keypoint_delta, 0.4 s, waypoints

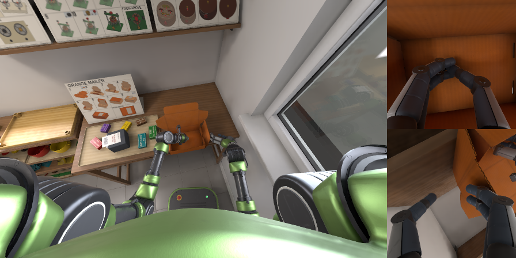R 146 748 384, -52 48 71, -83 -47 -29, 55, tips 0 -37 145, 12 34 146, -12 36 147. L -77 828 397, 3 92 39, 100 -5 3, 0, tips 0 0 142, 12 -2 144, -12 0 140. Base. Head -2 60. Camera 1665, 0 87 50, 100 0 0

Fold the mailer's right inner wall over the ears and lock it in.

R444476514505525481494530475t500500500i500502500m500500500 L502513497499501498499500499t500481488i500516490m500512496 B500500500 E499499
